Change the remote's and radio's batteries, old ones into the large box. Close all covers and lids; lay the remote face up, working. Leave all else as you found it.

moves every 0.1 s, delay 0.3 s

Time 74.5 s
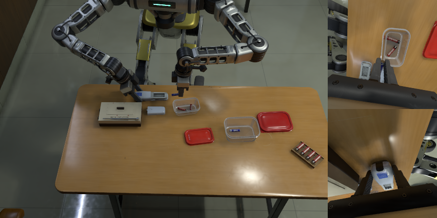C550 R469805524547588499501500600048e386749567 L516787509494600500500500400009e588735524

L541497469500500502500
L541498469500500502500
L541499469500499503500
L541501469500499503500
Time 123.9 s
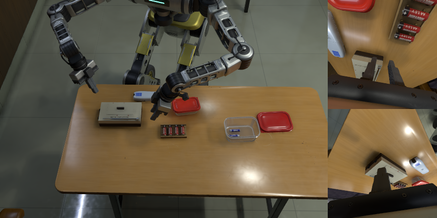C550 R424783509540589477553498585000e378740592 L482789485459591500499500400030e572736514

R509506486498477491500 L458496518500501486500
R505502493498488495500 L457494519500501485500
R501500498499496499500 L460494518499500485500
R499500500 L468495514499500487500
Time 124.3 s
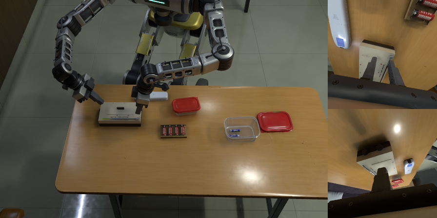C550 R431786499562578496508499600000e391744575 L466787491476597500499500400030e552732509

L478497509500500490500
R500500500500501500500 L489498505500500495500
R500500500
hold
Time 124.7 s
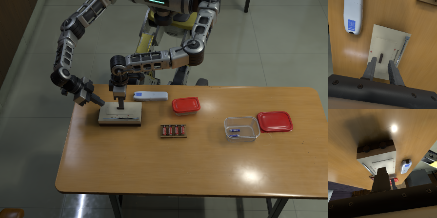C550 R431787498564577500501500600000e396744570 L450785498497600500499500400030e524728512

hold
R500505500 L500505500500501500500
R500509500 L500510499e500502501
R500514500 L500516499e499505501
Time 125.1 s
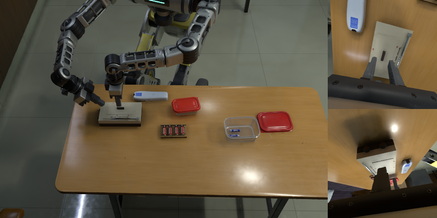C550 R431787498564577499502500600000e396744570 L448785499500600500499500400030e519727514

R500515499 L500518499500501500500e498507501
R499515499 L500518499
R499510500 L500512499
R499508500 L500508500
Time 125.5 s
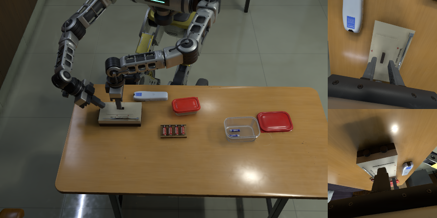C550 R431791498564577499502500600000e397745570 L449790498500600500498500400030e519728514

R499508500 L500504500
R499510500500501501500 L500502500
R499511500
L500501500500500500470
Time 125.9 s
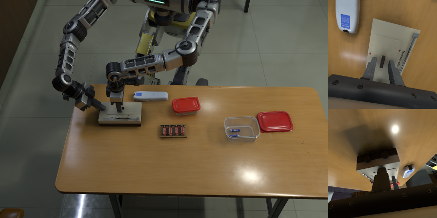C550 R431794498565576499501500600000e398747570 L449794498500600500497500400030e518731515

hold
L500501499
hold
hold
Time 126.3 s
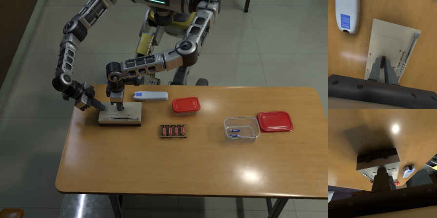C550 R431794497565576498502501600000e398747570 L449795498500600499497499400007e518731515

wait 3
L500502499
hold
hold
L500501499
L500500499
R499511501 L500496499
L500493499
L500491500
L499494500
L499496499
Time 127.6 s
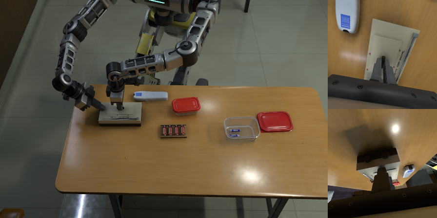C550 R431794497565576498502501600000e398747570 L449793498500600500497500400007e518731514

hold
hold
L500501500
L501500499
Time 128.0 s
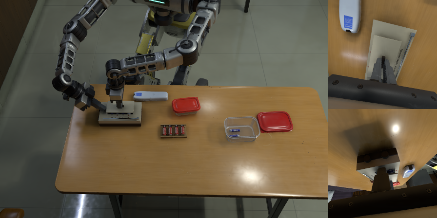C550 R431794497565576498502501600000e398747570 L449791498500600500497500400007e519730514

L504495495
L508488490
L517484479
L527483467
L532489460
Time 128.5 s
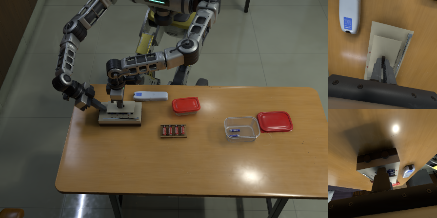C550 R431794497565576498502501600000e398747570 L450788496500600500497500400007e520728513

L533499459e520497495
L531513462e513502496
L527526467
L519539477
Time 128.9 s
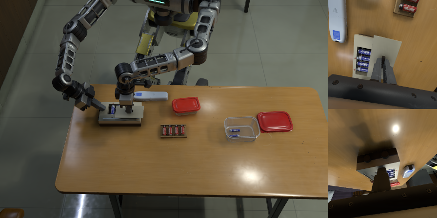C550 R431794497565576498502501600000e398747570 L462783482500600500497500400007e527726511

L512542485
L505535493
L501524497
L499514499
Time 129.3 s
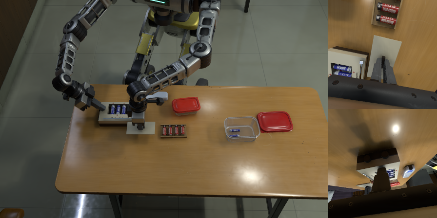C550 R431794497565576498502501600000e398747570 L473798470500600500497500400007e531733511

L500508500500500500513
L500504500
hold
hold
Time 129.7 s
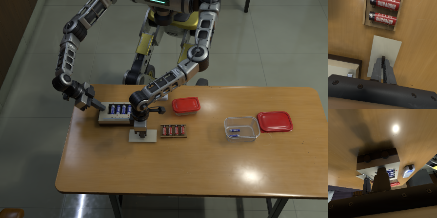C550 R431794497565576498502501600000e398747570 L473805469500600500497500400018e530736512

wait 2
R499508501 L500493500
R500505501 L499484501500504500495
R501500501 L497472505500515500500
R504496501 L494465511501527500500e504480495
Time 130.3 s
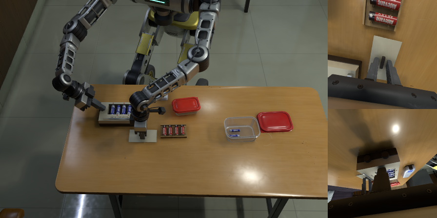C550 R431794497565576498502501600000e398747570 L473805469500600500497500400020e530737512

R509496500e498497500 L489467520500539500500e504480497
R510498499 L485476529500546500500e502486498
R508502499 L482487535500549500500e497493499
R504506500 L480496538500550499500e493497501
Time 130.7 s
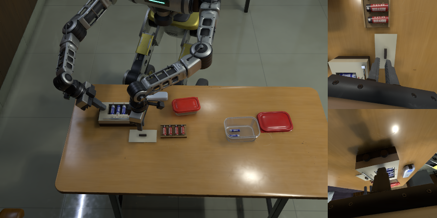C550 R432793498564577498502500600000e398747571 L471792472500600500468500405015e532731510

R501508500 L480504538501550500500
R499507500 L482509534501547500500
R499509500 L486512525500538500500
R499511500 L491510516500527500500
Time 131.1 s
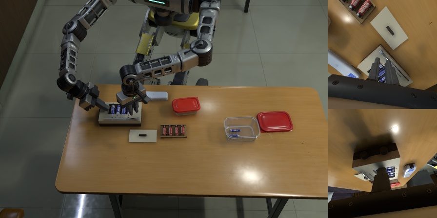C550 R435794497564577498502500600000e398747570 L463787488500600499412500452015e532727510

L496506507501514500500
hold
hold
L500501499500500500500
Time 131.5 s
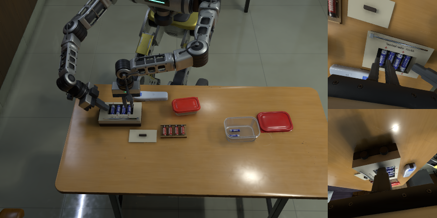C550 R435794497565576498502500600000e398747570 L458791498500600500400500502015e528729511

L500502499
L500507499
L499513499500499500500
L499513499
L500509499
L501507499
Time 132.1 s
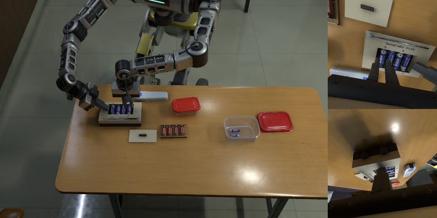C550 R435794497565576498502500600000e398747570 L458793498500600500400500503015e528731511

L502506500
L502506500
L501508499e500500500
L501510499
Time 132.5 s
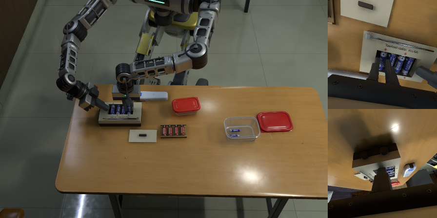C550 R435794497565576498502500600000e398747570 L458796498500600499400500502015e528732511

L501510499
hold
L501505499501500499485
hold
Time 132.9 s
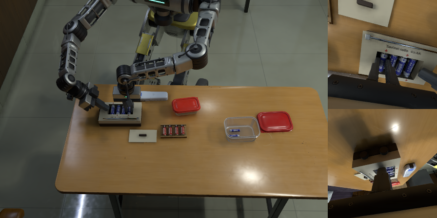C550 R435794497565576498502501600000e398747570 L458798498499600499400499502015e528733511

hold
hold
hold
hold
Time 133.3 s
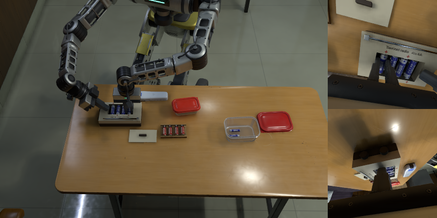C550 R435794497565576498502500600000e398747570 L458800498500600500400500502013e528733512

L502502500
L502500500
L502497500
L502494500
L501490500
L501488500
L500490500500500500500
L500494499
